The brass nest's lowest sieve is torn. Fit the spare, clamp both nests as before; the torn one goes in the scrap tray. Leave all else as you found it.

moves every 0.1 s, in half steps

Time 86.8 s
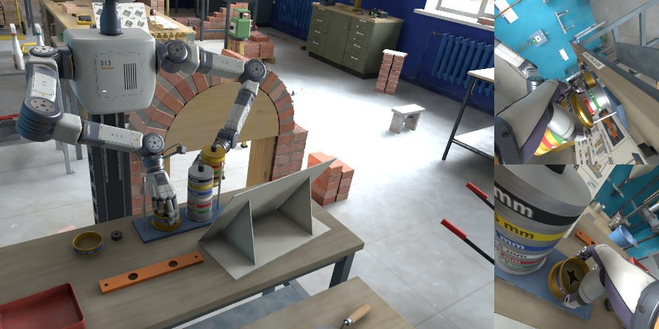C529 R453700517500600500554500416083t515499624i523595625m506597625r490540566l479539559e368622505 L483690561529521407596500529075t517497624i522407625m505407625r488408622l473409608e513627674

Rt500507500i500494500m500495500
Rt500502500i500494500m500495500
Ri500499500m500495500
Rt500506501i500497501m500499500
Rt501516501i500494501m500497500r500500498l500500499
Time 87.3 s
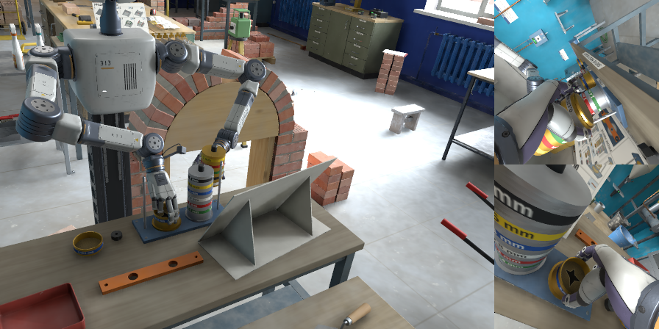C529 R453700516500600500554500416078t515499624i524592625m506592625r490540566l479539559e368622505 L483690561529521407596500529075t517497624i522407625m505408625r488409622l473409608e513627674

Rt501524500i499490501m500493500r500500497l500500497
Rt501525499i499487500m500490499l501500497
R498502499t501523499r500500497
Rr500500497l501501498
Rl500500498
Rr500500497l500500498
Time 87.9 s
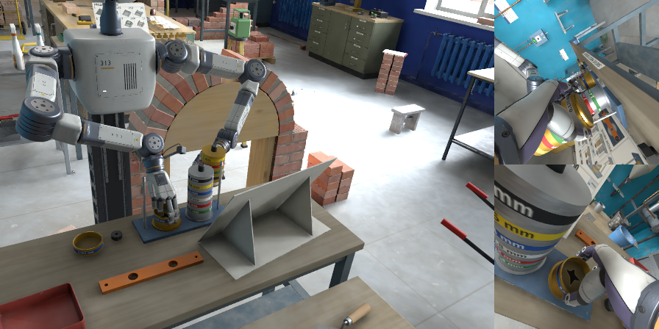C529 R453700517500600500554500416075t515502624i524592625m506593625r491540561l479540555e368622505 L483690561529521407596500529075t517497624i522407625m505408625r488409622l473409608e513627674

Rl500500498
Rr500501497l500501498
hold
R500494500 Lt494464495r501505501l501500500
R500482500m500490500r499501499l500501498
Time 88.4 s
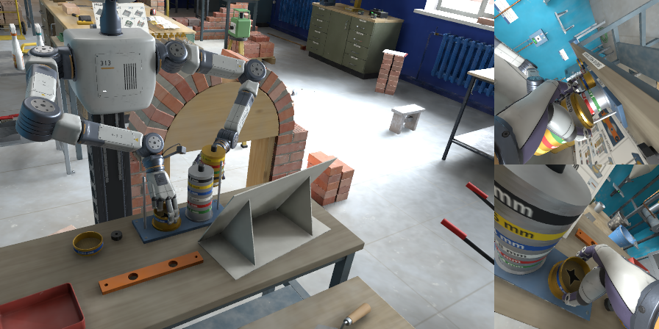C529 R453700517500600500554500416075t515502624i524592625m506593625r491541557l479541552e368622505 L483690561529521407596500529075t516497624i522407625m505407625r489408622l473408608e513627674

R500464500
R500446500e498462495 Lr500504500
R499426502r500501499
R499402502
